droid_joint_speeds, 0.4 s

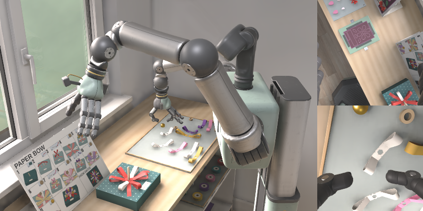R joints 101 95 -117 87 -76 1 -94, 323 -646 81, -4 2 -100, -100 6 4, 39, tips 0 -30 129, 23 102 129, 0 27 130, -23 98 133. L joints 155 14 -132 86 -79 37 -94, 589 196 551, 37 23 -90, 52 -85 0, 126, tips 0 76 145, 23 -74 147, 0 -74 147, -23 -74 147. Torso joints 731. Base. Camera 339 1317 1167, 0 -89 -45, -100 0 -1

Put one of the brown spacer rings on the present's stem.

[-0.16, 0.27, 0.04, -0.19, 0.17, 0.01, -0.84, 0.69, 0.000, 0.000, 0.000, 0.000, 0.000, 0.000, 0.000, 0.000, 0.000, 0.000, 0.000, 0.000, 0.00, 0.00, 0.00, 0.00, 0.00, 0.00, 0.00, 0.00, 0.000, 0.000, 0.000, 0.000, 0.000, 0.000, 0.000, 0.000, 0.000, 0.000, 0.000, 0.000, 0.000, 0.000, 0.000, 0.000]
